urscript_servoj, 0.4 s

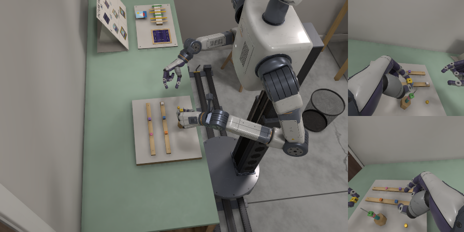R joints -27 23 -4 124 48 -43 27, 378 -135 190, 8 74 -67, 99 -11 -1, 20, tips 15 22 124, 15 71 126, 6 43 74, -10 40 66, -21 39 60. L joints -28 13 -20 128 17 -39 45, 353 28 197, 14 -75 -64, -98 -18 0, 3, tips 15 -33 124, 16 -58 126, 6 -45 63, -10 -43 56, -22 -42 51. Torso joints 895. Base. Camera 541 828 1388, -10 -55 -83, -99 14 3
servoj([-0.4650, 0.4014, -0.0624, 2.1661, 0.8329, -0.7459, 0.4676]) # right
rq_move(203) # right
set_thumb([0.015, 0.022, 0.124]) # right
set_index([0.015, 0.071, 0.126]) # right
set_middle([0.006, 0.043, 0.074]) # right
set_ring([-0.010, 0.040, 0.066]) # right
set_little([-0.021, 0.039, 0.060]) # right
servoj([-0.4974, 0.2219, -0.3494, 2.2299, 0.2882, -0.6830, 0.7869]) # left
rq_move(247) # left
set_thumb([0.015, -0.033, 0.124]) # left
set_index([0.016, -0.058, 0.126]) # left
set_middle([0.006, -0.045, 0.063]) # left
set_ring([-0.010, -0.043, 0.056]) # left
set_little([-0.022, -0.042, 0.051]) # left
set_torso([0.895])
set_base([0.000, 0.000, 0.0000])

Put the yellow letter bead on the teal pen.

rq_move(202) # right
set_thumb([0.015, 0.023, 0.124]) # right
set_little([-0.021, 0.039, 0.059]) # right
servoj([-0.5060, 0.2118, -0.3800, 2.2325, 0.2391, -0.6769, 0.8134]) # left
rq_move(255) # left
set_thumb([0.017, -0.041, 0.122]) # left
set_index([0.017, -0.050, 0.123]) # left
set_little([-0.021, -0.041, 0.052]) # left
